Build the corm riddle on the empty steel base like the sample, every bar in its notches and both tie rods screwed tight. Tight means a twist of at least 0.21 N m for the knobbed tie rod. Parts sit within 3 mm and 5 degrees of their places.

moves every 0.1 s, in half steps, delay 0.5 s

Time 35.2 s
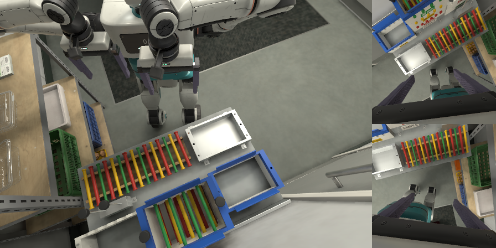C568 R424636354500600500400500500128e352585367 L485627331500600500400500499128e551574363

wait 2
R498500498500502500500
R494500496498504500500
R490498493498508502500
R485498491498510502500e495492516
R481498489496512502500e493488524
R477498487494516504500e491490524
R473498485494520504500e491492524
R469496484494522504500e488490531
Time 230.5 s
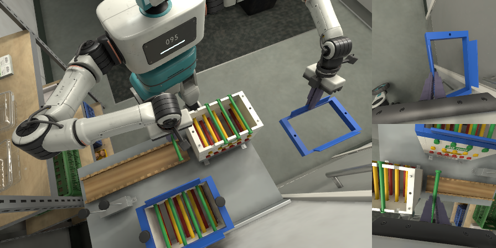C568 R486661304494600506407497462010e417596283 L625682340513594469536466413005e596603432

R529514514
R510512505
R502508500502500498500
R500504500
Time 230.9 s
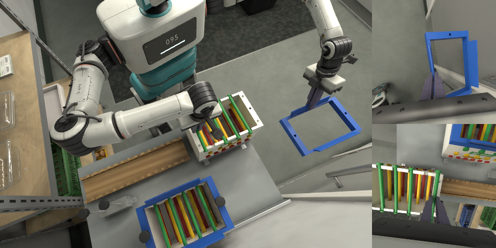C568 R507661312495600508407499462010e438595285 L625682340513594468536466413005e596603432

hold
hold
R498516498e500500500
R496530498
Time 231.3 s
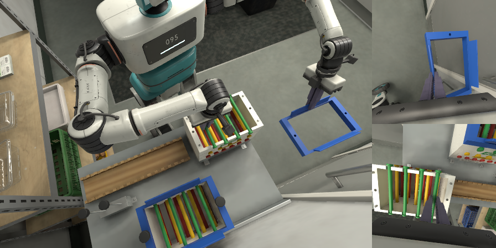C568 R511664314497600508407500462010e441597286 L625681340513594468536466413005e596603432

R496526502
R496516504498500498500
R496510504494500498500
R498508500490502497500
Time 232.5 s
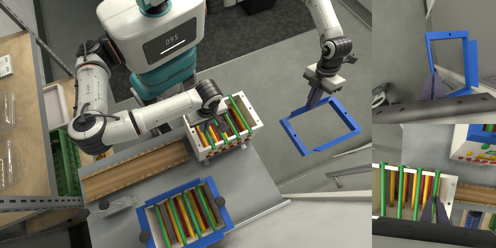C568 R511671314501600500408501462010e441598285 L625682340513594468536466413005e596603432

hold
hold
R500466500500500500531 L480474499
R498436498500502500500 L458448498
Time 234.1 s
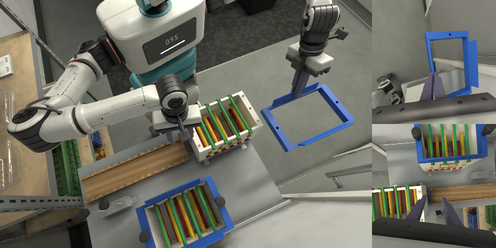C568 R486652291502599483400500491050e411589286 L589649337514594468536465413005e592590432

R421498438482532505500 L393484516496502500500e475460473
R417500438480532507500 L393494518e472460469
R413504437482530507500 L395512516e470462456
R410506435484528509500 L398528511e465464446
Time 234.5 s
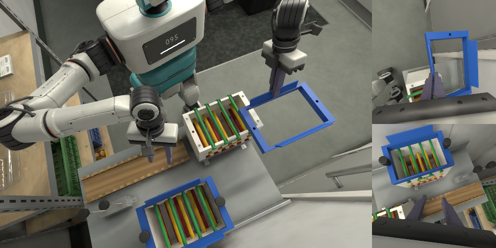C568 R468650275495595469401499515050e397591288 L566643335514594468536465414005e589581425

R408508435484528509500 L402536507e461468436
R411510437486526509500 L408538507e456470432
R415512442488522507500 L434534505e463480448
R423516452490518507500 L462526502e476490467
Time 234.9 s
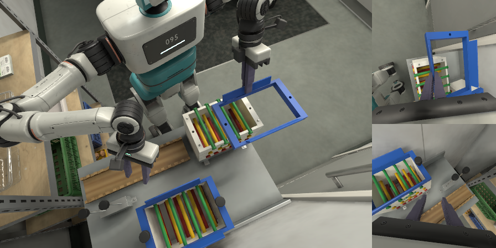C568 R450650261482590460408499538050e387595291 L542642339514593467536464414005e582572417

R450518471492512506500 L482516501e489498483
R475518485494506504500 L494508500e496500492
R490512495 L500504500e498500498
R498508500 Le498498500
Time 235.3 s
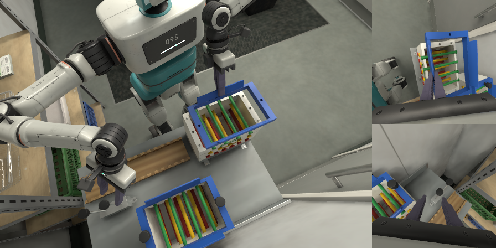C568 R430653247469584456417499556050e378601295 L523651340514593467536464414005e573565403

R500506500500502500500
hold
hold
hold
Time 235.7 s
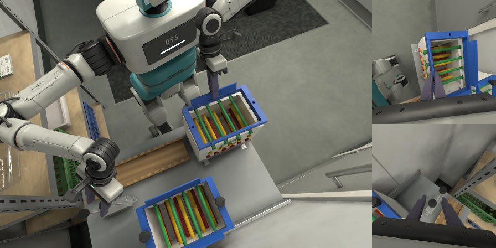C568 R422656243464581455421499561050e375604296 L521654341513593467536464414005e572565400

hold
R502498502
hold
hold
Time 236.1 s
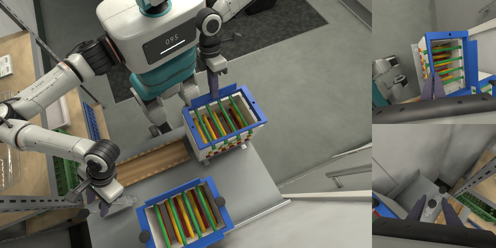C568 R422657243463581455421498562050e375604296 L521654341513593467536464414005e572565400

hold
L500506498
L498516498
L498520500500500500500
L500516500
L500512500
L500510500
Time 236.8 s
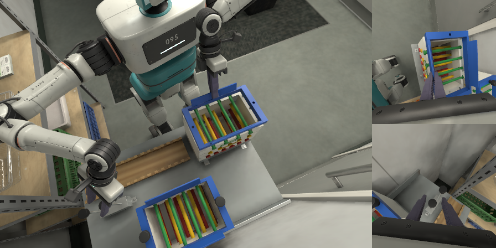C568 R422657243463581455421499562050e375603296 L521654341513593467536464414005e572565400

L498506502
L498504504
L500502498
L502502496
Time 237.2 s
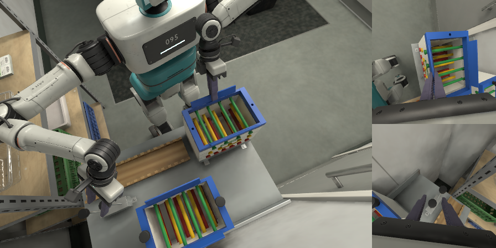C568 R422657243463581455421499562050e375603296 L521658340513594467536465414005e572567397

hold
L502502498500502500514
L500502500
hold
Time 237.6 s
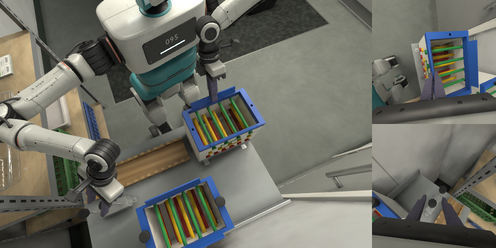C568 R422657243463581455421499562050e375603296 L520660341514593467536464414005e571567396

L500502500
hold
hold
hold
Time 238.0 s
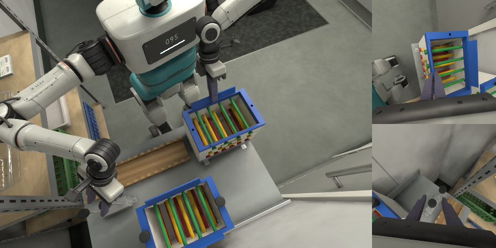C568 R422657243463581455421499562050e375604296 L521660340513594468536465413005e572567396

hold
R500518502
R500536502498498502500
R500542500
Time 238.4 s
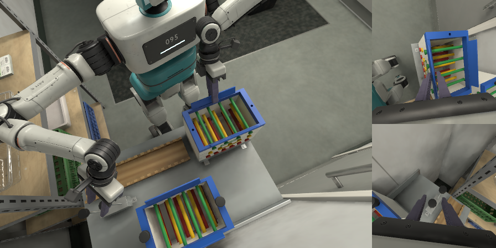C568 R422657243463581455421499562050e375604296 L521660340513594467535465413019e572567396

R500538500500500500500
R500528502
R500516500
R500506500
hold
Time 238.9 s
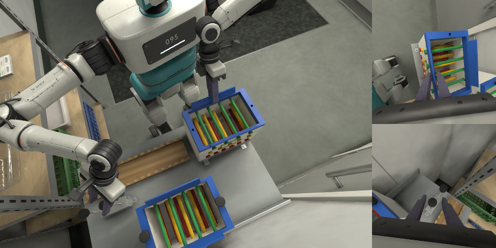C568 R422662243463581454421498561050e375605295 L521660340513594467535465413019e572567396

R500500500500500500460
R500500500500500500460
R500500500500500500460
hold
